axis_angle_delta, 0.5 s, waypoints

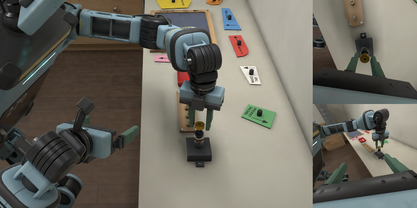R 465 -195 270, 9 93 -36, 100 -7 6, 110. L 611 75 108, 0 0 -100, 100 -2 0, 35. Base. Camera 810 -883 884, -26 77 -59, 95 32 -1

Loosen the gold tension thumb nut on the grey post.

right position: 0.0 0.0 0.0
left position: 0.0 0.0 -0.2; rotation: 0.00 0.00 -1.00 62.4
base: 0.0 0.0 0.0
